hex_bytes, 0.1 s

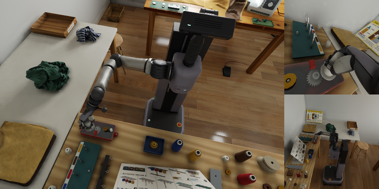R -245 890 359, 15 92 -37, -86 -7 -50, 3, tips 23 36 99, 18 45 103, 0 58 105, -9 36 46. Base. Camera 1728, 5 83 55, 100 -6 0

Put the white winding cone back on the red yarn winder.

800800800800800800FFF800800800800800800800800800800800800800800800
